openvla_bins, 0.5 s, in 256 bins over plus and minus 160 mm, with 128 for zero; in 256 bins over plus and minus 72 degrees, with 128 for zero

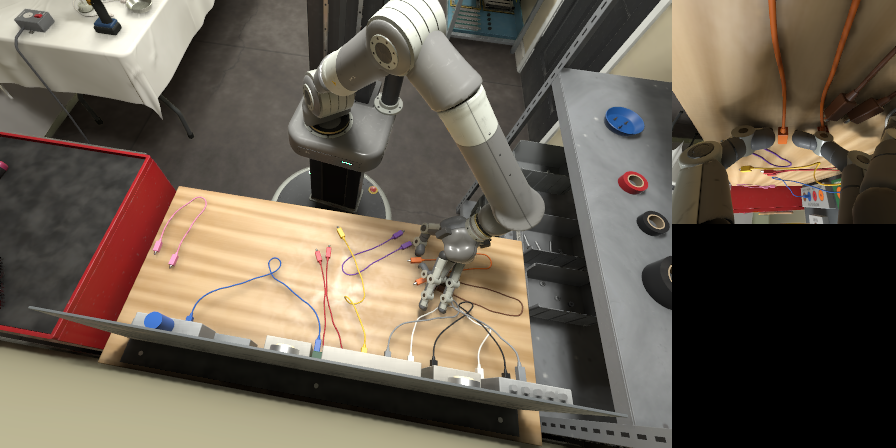R 217 95 868, -52 46 72, 7 86 -50, 20, tips 0 -23 158, 30 128 154, 0 20 160, -30 125 157. Base. Camera 1666, 3 -46 -89

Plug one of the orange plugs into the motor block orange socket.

128 128 128 128 128 128 34 128 128 128 128 125 129 128 128 128 128 128 128 128 128 128
